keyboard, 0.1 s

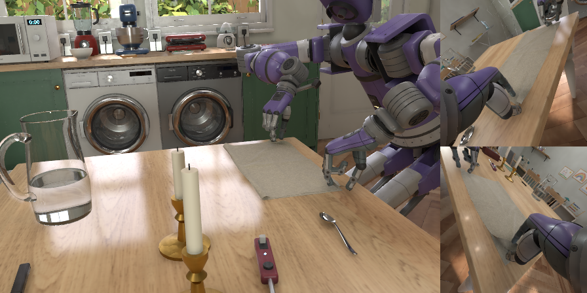R 162 348 1190, -5 100 -7, -65 -9 -75, 13, tips 15 27 124, 15 67 125, 7 44 75, -10 40 66. L 252 356 833, -8 100 4, 89 9 -45, 14, tips 15 -26 124, 15 -67 125, 6 -43 73, -10 -41 64. Camera 375, -1 30 95, 100 4 0

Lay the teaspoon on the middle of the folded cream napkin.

R> d1 r3 w1 z2 L> d2 r1 s2 z3 index 0 0 1
